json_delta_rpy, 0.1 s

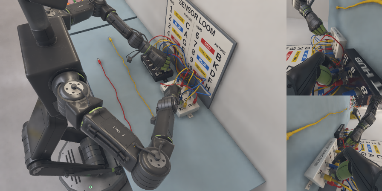R 487 -198 65, 75 -3 -67, 0 100 -5, 8, tips 16 31 124, 15 64 126, 7 45 63, -10 43 56, -22 41 51. L 538 17 63, 73 -5 -68, 0 100 -7, 8, tips 13 -31 123, 15 -64 125, 7 -44 63, -10 -43 57, -22 -42 52. Base. Camera 68 -683 896, 26 55 -79, 91 -42 0

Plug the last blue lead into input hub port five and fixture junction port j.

{"right": {"position": {"x": -3.1, "y": 0.2, "z": 2.8}, "grip": 0.13, "index": {"index_x": 0.9, "index_y": -1.1, "index_z": 0.2}, "middle": {"middle_x": 0.0, "middle_y": 2.6, "middle_z": 1.4}, "ring": {"ring_x": 0.0, "ring_y": -1.1, "ring_z": 3.5}, "little": {"little_x": 0.9, "little_y": -1.2, "little_z": 3.6}}, "left": {"position": {"x": -2.6, "y": 0.0, "z": 2.8}, "grip": 0.13, "index": {"index_x": 0.8, "index_y": 1.1, "index_z": 0.2}, "middle": {"middle_x": -1.0, "middle_y": 0.3, "middle_z": 4.8}, "ring": {"ring_x": 0.0, "ring_y": 1.4, "ring_z": 3.5}, "little": {"little_x": 0.0, "little_y": 0.4, "little_z": 1.5}}}
